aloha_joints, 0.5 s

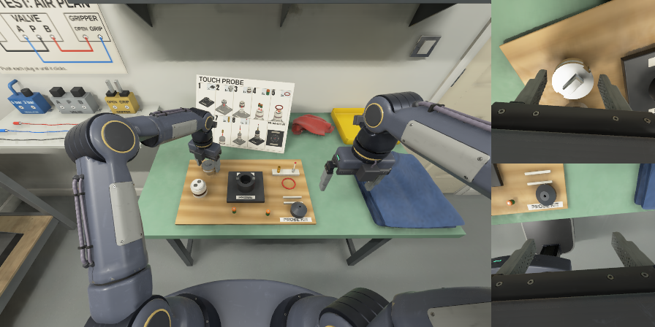R joints -23 -1 -18 107 -21 77 11, 356 -262 243, 0 0 -100, 0 -100 0, 110. L joints -2 52 9 71 -31 64 0, 583 148 57, -1 0 -100, -41 -91 0, 74. Torso joints 522. Base. Head 0 49. Camera 51 -1 683, 66 0 -76, 0 -100 0
[-0.042, 0.914, 0.163, 1.245, -0.534, 1.111, -0.002, 0.67, -0.409, -0.011, -0.313, 1.868, -0.363, 1.335, 0.192, 1.00, 0.522, 0.000, 0.000, 0.000, -0.001, 0.854]

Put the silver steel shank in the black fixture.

[-0.043, 0.910, 0.162, 1.251, -0.536, 1.104, 0.000, 0.14, -0.409, -0.011, -0.313, 1.868, -0.363, 1.335, 0.192, 1.00, 0.522, 0.000, 0.000, 0.000, 0.001, 0.855]
